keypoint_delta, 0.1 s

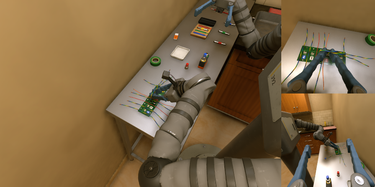R 288 402 695, -57 7 -82, -82 -5 57, 124. L 37 641 470, -62 68 39, 53 0 85, 9. Camera 1539, -4 80 59, 100 4 0

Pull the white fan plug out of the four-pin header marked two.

L500499500496501492506501507
